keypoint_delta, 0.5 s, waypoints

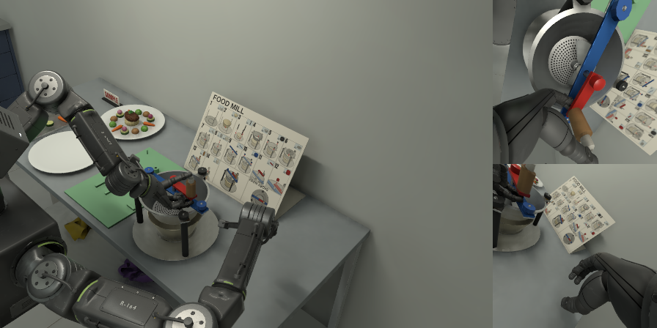R 72 876 822, -1 100 0, 27 0 96, 30, tips 12 18 105, 20 60 106, 6 60 106, -8 34 55, -18 33 50. L -117 841 985, 91 1 42, 2 -100 -2, 81, tips 12 10 103, 20 -88 105, 5 -88 105, -8 -34 55, -18 -33 50. Base. Camera 1063, 3 60 80, 100 -5 0

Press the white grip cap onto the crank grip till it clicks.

R499500500501499495502499504t500500500i500500500m500500500r500500499l500500499 L502499500500510500500494500t500491501i500507501m500505500l500500500 B500500500
